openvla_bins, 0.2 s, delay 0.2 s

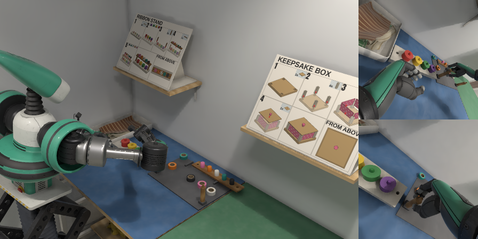R -110 191 1934, -3 87 49, 70 -33 63, 13, tips 15 32 124, 25 60 125, 6 60 125, -10 42 56, -22 42 51. L -374 130 2032, 71 53 -47, -61 11 -79, 22, tips 15 -28 124, 21 -66 126, 4 -66 125, -13 -66 122, -27 -68 109. Base. Camera 1165, 1 -88 -47

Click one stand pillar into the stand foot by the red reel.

128 122 124 128 128 128 0 128 128 128 128 128 128 128 128 128 128 128 128 128 128 128 128 128 128 128 128 128 59 128 128 128 128 128 128 128 128 128 128 128 128 128 128 128 128 128 128
